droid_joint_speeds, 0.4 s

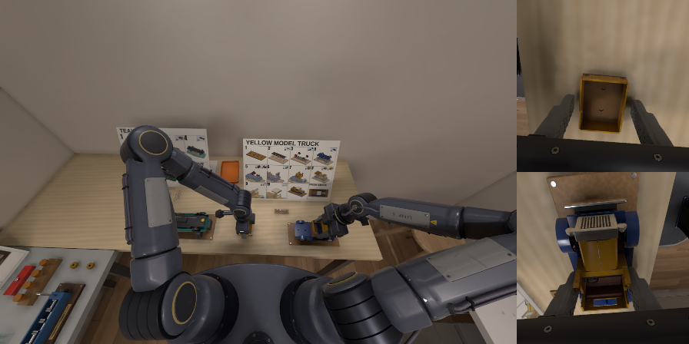R joints 66 44 50 126 124 -37 -64, 329 -238 872, 0 37 -93, -100 1 0, 53. L joints 4 60 26 121 -82 42 2, 343 67 825, 0 0 -100, 100 -1 0, 68. Torso joints 574. Base. Camera 49 1 1581, 62 2 -78, 3 -100 0

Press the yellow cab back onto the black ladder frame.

[-0.04, 0.07, -0.10, -0.02, -0.11, 0.06, 0.05, 0.60, 0.00, 0.00, 0.00, 0.00, 0.00, 0.00, 0.00, 0.38, 0.000, 0.000, 0.000, 0.000]
